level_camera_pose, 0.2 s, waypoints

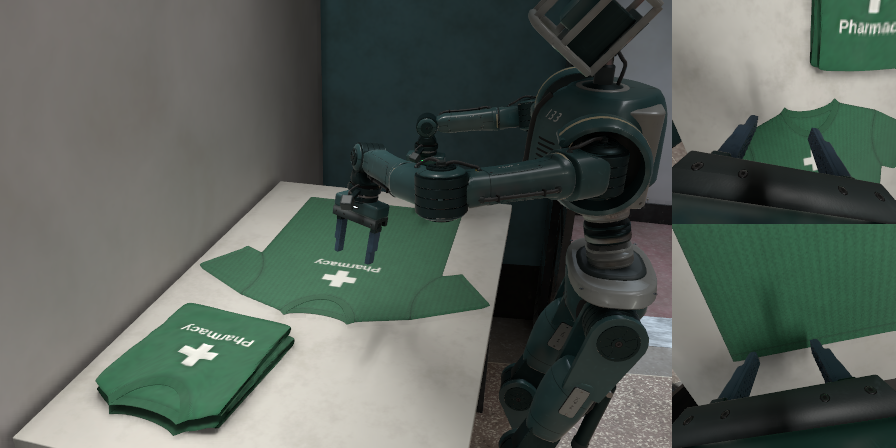R 264 779 1965, 1 100 0, -96 1 28, 71. L 35 663 1324, -14 99 -7, -78 -7 63, 71. Base. Camera 1658, 0 41 91, 100 1 0
R566695741501600500404501528071 L509666581486599493422493563071 B500500500

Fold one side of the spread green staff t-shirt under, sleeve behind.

R566696741501600500404501527068 L512674585490599495417494555068
